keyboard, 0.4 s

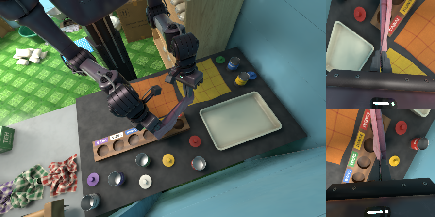R -72 527 169, 28 96 -5, 71 -25 -66, 3. L 61 528 308, 11 97 -23, -71 24 66, 3. Base. Camera 693, -7 91 42, 100 8 0

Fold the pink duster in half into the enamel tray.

R> x3 L> x3 B 50 -2 0.0
